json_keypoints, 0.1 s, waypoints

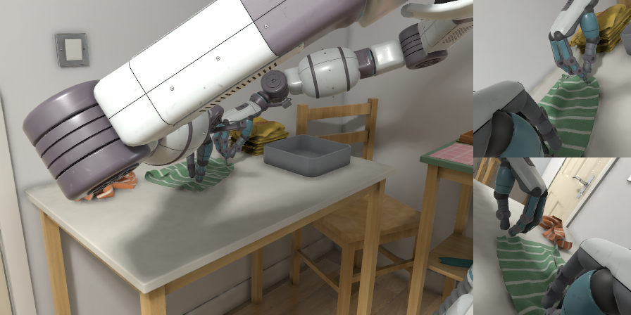R 710 -213 50, 10 19 -98, 47 85 21, 0, tips 21 51 150, 30 69 155, 5 68 154. L 654 -18 49, 16 -11 -98, -80 57 -19, 6, tips 21 -45 153, 30 -71 154, 6 -71 154. Camera -117 753 439, 61 -73 -30, -77 -64 0
{"right": {"points": [697.9, -235.1, 166.9, 705.5, -221.3, 47.6, 715.0, -204.2, 51.8], "thumb": [20.8, 51.4, 150.1], "index": [30.5, 69.3, 154.9], "middle": [5.0, 68.4, 154.4]}, "left": {"points": [635.7, -5.7, 167.0, 644.1, -11.2, 46.7, 664.7, -25.6, 51.5], "thumb": [20.8, -45.1, 152.7], "index": [29.9, -71.1, 154.1], "middle": [6.0, -71.1, 154.1]}}

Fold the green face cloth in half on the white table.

{"right": {"points": [695.4, -231.5, 167.0, 701.9, -219.5, 47.2, 713.5, -198.6, 52.4], "thumb": [20.3, 44.0, 152.0], "index": [30.5, 68.8, 155.3], "middle": [5.0, 66.3, 154.8]}, "left": {"points": [638.4, -7.9, 165.2, 641.9, -10.1, 44.1, 669.2, -29.1, 49.9], "thumb": [21.3, -40.7, 152.7], "index": [29.9, -75.0, 154.2], "middle": [6.0, -75.1, 154.1]}}
